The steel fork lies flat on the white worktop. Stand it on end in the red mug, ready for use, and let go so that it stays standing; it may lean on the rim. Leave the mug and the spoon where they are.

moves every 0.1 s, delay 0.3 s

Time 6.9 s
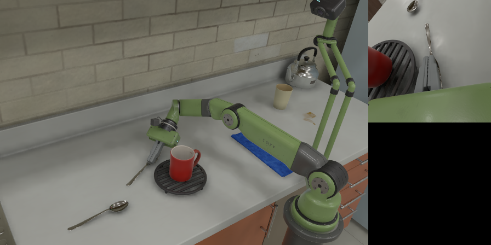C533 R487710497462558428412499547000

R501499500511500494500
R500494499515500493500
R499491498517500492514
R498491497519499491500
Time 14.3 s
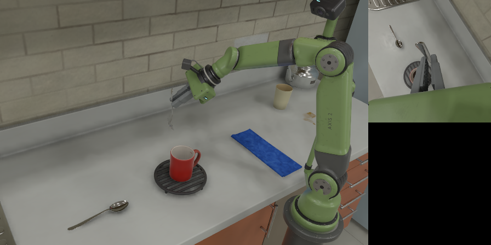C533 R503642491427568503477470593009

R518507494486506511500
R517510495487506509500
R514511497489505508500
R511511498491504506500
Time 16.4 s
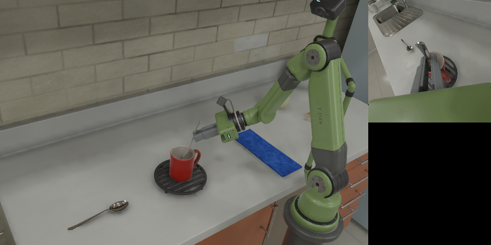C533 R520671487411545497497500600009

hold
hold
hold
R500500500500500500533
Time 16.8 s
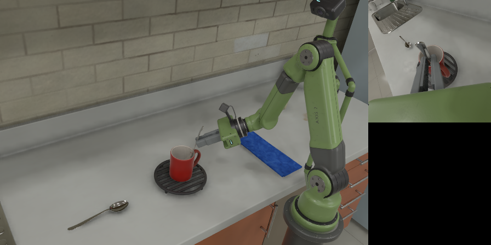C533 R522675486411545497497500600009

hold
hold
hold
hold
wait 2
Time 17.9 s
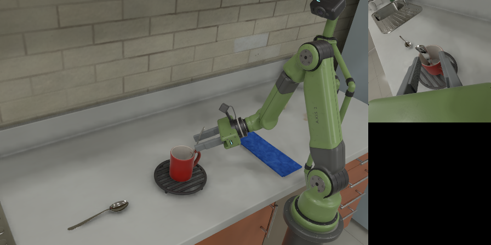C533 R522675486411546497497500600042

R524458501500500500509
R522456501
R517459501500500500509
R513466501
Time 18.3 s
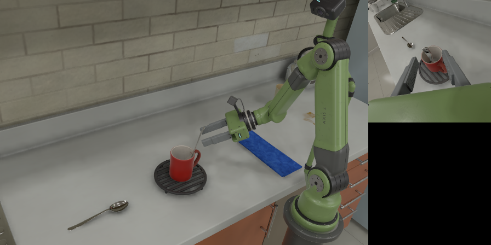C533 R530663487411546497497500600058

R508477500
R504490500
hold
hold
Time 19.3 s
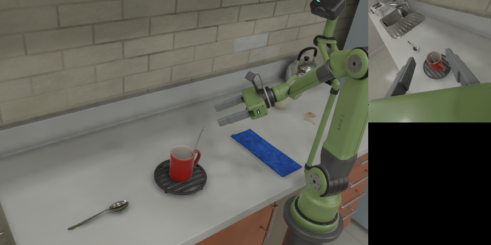C533 R538647487411546497497500600072

hold
hold
hold
hold
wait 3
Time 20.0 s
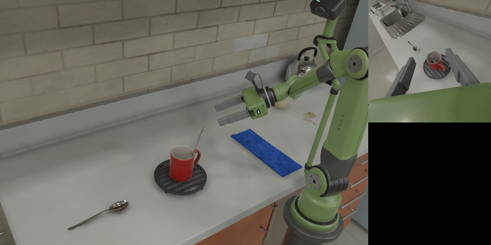C533 R538646487411546497497500600072

hold
hold
hold
hold
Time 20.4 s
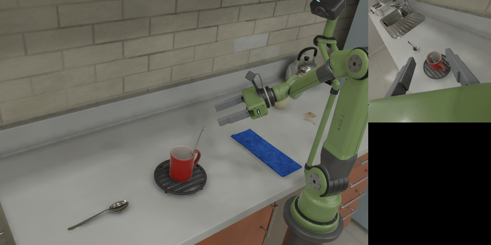C533 R538646487411546497497500600072

done
